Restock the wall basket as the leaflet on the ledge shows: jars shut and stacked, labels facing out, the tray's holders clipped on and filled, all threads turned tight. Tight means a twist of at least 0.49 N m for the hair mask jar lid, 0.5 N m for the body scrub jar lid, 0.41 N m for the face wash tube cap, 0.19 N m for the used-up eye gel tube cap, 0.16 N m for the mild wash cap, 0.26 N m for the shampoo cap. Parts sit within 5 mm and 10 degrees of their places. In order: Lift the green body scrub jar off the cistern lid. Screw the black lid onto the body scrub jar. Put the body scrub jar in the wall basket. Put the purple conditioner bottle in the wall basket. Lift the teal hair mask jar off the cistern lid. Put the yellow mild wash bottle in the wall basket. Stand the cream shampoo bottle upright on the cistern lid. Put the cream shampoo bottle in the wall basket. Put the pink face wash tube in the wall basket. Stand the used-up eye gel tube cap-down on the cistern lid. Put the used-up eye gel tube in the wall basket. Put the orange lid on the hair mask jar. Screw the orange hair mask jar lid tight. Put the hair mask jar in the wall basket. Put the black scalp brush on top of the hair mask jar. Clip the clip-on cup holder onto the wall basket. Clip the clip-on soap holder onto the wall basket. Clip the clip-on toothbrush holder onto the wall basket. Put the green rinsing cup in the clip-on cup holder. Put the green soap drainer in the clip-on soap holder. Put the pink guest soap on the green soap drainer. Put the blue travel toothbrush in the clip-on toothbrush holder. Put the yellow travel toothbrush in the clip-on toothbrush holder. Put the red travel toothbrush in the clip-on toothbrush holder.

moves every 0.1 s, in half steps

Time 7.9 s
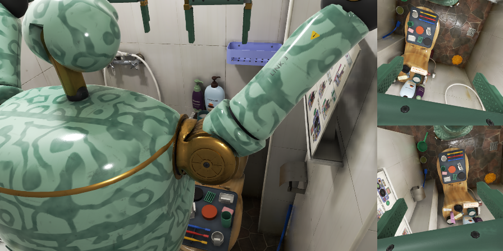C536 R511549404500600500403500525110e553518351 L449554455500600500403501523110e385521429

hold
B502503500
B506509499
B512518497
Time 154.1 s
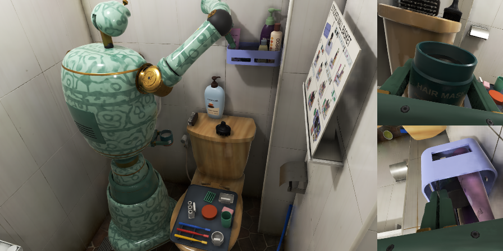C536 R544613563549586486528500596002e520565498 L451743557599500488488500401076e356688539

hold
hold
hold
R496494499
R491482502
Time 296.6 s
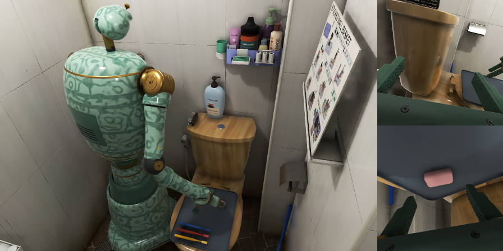C536 R511785474534582546420500560078e450681445 L438749558599500487487501401106e348691538

R502526501e494532513 L500526500e500528500
R501512502e497516510 L500510500
Re498504506
hold
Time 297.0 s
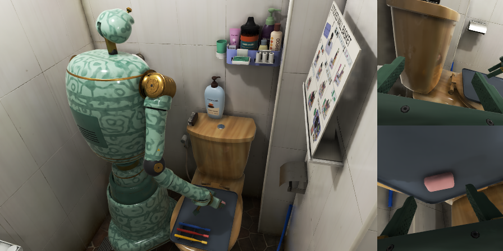C536 R512788475535582546420500560078e449686447 L438751558599500487487501401106e348695537

hold
R502502501
R507510506
R511520513500502500500
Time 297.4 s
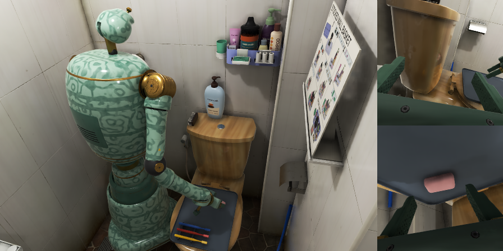C536 R513789475535582546420500560078e450686448 L438751558599500487487501401106e348695538

R515530519
R517534521
R517534521
R513532518
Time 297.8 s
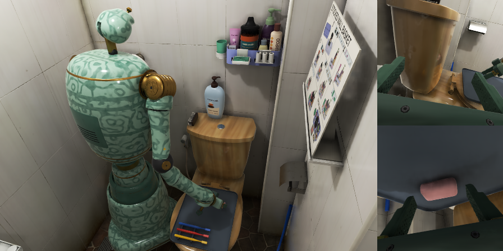C536 R516795479535582546420500561078e456691455 L438751558599500487487501401106e348695538

R511526513
R508518509498502501500
R505510506
hold
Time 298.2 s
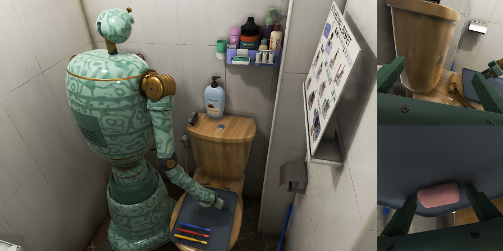C536 R518800482535582545421500561078e461693460 L438751558599500487487501401106e348695538

R500500500500500500500
R500500500500500500460
R500500500500500500460
R500500500500500500460
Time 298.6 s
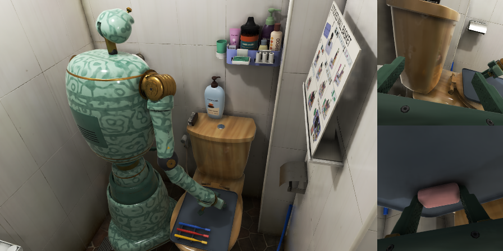C536 R518800482535582545421500561057e461693461 L438751558599500487487501401106e348695538

R500500500500500500490
R500500500500500500490
R500500500500500500490
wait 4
R500494500e499496504 L500494500
R499480502e495486509 L501480502e500484500
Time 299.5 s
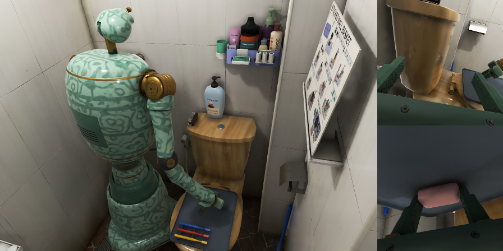C536 R518799482535582545421500561057e461693461 L438750558599500487487501401106e348694537

R501466502e495474511 L499466502e501470498
R500464500e496468507 L498464499e501466498
R499472498e498474506 L499474498e501472498
R497488497
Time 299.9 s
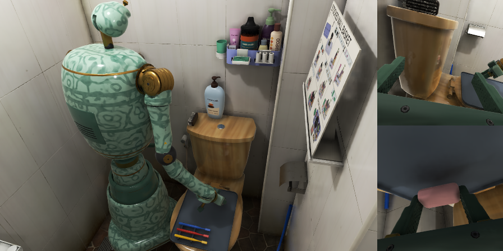C536 R518792482535582545421500561057e460687463 L438744558599500487487501401106e348688537

hold
L500500500
hold
hold
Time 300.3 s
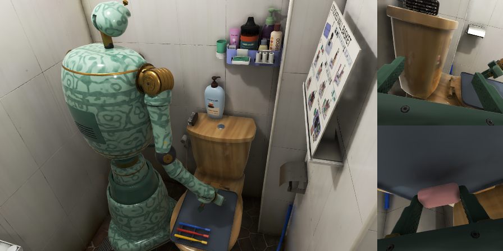C536 R518793482535582545421500561057e459687463 L438744558599500487487501401106e348688537

R500480500
R502458501
R505428506502494499500
R509402511502490499500
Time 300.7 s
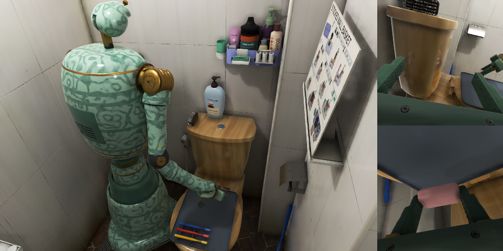C536 R518781482534582546419500559057e452684456 L438744558599500487487501401106e348688537

R513388518502488499500e459466440
R518384524504486499500e473468450
R522384525504486499500e489472453
R526386526502486501500e503474455
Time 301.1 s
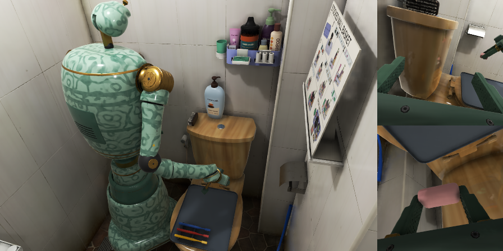C536 R522757487530582549414500552057e446677444 L438744558599500487487501401106e348688537

R529388529502486501500e516476459
R532388532502486499500e528476460
R534388535502486499500e540476464
R535388537502486501500e551478467
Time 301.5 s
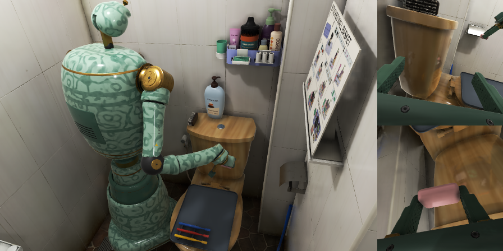C536 R529733494526581552410500544057e451672435 L438744558599500487487501401106e348688537

R535388539502488501500
R535390539502490501500
R535390539500490500500
R533392539500492500500e578470481
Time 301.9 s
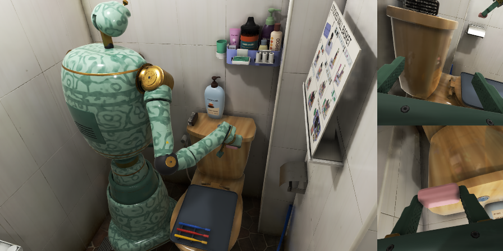C536 R535713501522581554407500538057e465666428 L438744558599500487487501401106e348688537

R528392539502494501500e577468485
R524388538502494501500e583458486
R523386536500494500500e587450488
R522386533500494500500
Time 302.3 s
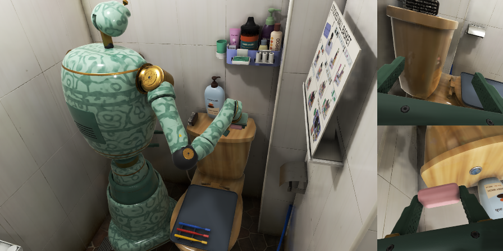C536 R542686509519581555406500533057e483657426 L438744558599500487487501401106e348688537

R517386534502494501500
R515386534
R511386532500496500500
R510386530500496500500
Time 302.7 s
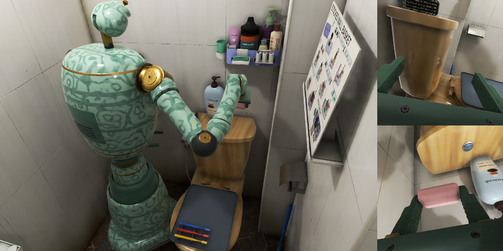C536 R545662516517582555405500531057e500643426 L438744558599500487487501401106e348688537

R510384530502496501500
R508384531502496501500
R507384535
R505386539501498498500
